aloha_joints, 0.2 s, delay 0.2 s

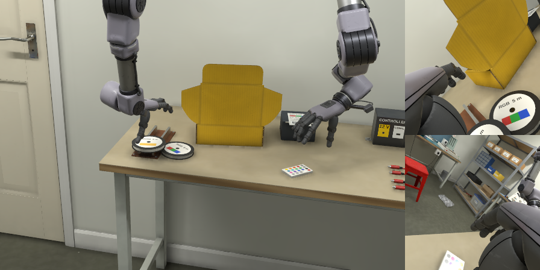R joints -35 15 103 56 -104 -131, 16 -241 103, -21 23 -95, -62 72 31, 96, tips 15 -12 123, 26 105 124, 5 106 125, -16 106 122, -40 102 103. L joints -63 9 79 -19 40 11, -18 275 100, 29 -10 -95, -90 32 -30, 96, tips 15 37 107, 29 -132 104, 5 -133 105, -19 -133 102, -45 -124 83. Torso joints 688. Base. Camera -1557 -214 777, 90 19 -40, 22 -98 3
[-1.098, 0.151, 1.386, -0.331, 0.699, 0.191, 1.00, 0.015, 0.037, 0.107, 0.029, -0.132, 0.104, 0.005, -0.133, 0.105, -0.019, -0.133, 0.102, -0.045, -0.124, 0.083, -0.613, 0.267, 1.791, 0.970, -1.812, -2.288, 1.00, 0.015, -0.012, 0.123, 0.026, 0.105, 0.124, 0.005, 0.106, 0.125, -0.016, 0.106, 0.122, -0.040, 0.102, 0.103, 0.688, 0.000, 0.000, 0.000]

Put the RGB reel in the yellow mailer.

[-1.008, 0.090, 1.353, -0.596, 0.554, 0.386, 1.00, 0.015, 0.026, 0.117, 0.027, -0.118, 0.117, 0.005, -0.120, 0.117, -0.018, -0.120, 0.113, -0.043, -0.114, 0.094, -0.666, 0.139, 1.815, 0.726, -1.709, -2.346, 1.00, 0.015, -0.012, 0.123, 0.026, 0.105, 0.124, 0.005, 0.106, 0.125, -0.016, 0.106, 0.122, -0.040, 0.102, 0.103, 0.688, 0.000, 0.000, 0.000]
